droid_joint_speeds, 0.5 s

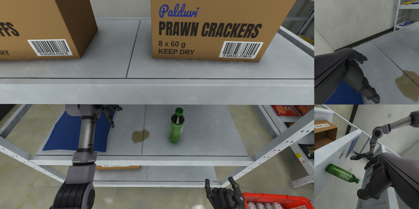R joints -42 40 136 -50 14 -5, 358 -204 186, 99 8 -7, -7 99 9, 41, tips 15 8 124, 24 85 126, 5 43 74, -11 40 66, -27 38 59. L joints 46 4 69 24 -82 5, 693 220 91, -9 -36 -93, -99 9 6, 96, tips 15 12 123, 26 -106 124, 5 -106 126, -16 -106 122, -40 -102 103. Torso joints 383. Base. Head 0 48. Camera 239 0 695, 67 0 -74, 0 -100 0

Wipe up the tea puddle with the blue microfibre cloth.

[0.00, 0.00, 0.00, 0.00, 0.00, 0.00, 0.57, 0.000, 0.000, 0.000, 0.000, 0.000, 0.000, 0.000, 0.000, 0.000, 0.000, 0.000, 0.000, 0.000, 0.000, 0.000, -0.02, -0.03, -0.10, -0.64, 0.26, -0.18, 0.00, 0.000, 0.000, 0.000, 0.000, 0.000, 0.000, 0.000, 0.000, 0.000, 0.000, 0.000, 0.000, 0.000, 0.000, 0.000, 0.000, 0.000, 0.000, 0.000, 0.00, 0.00]
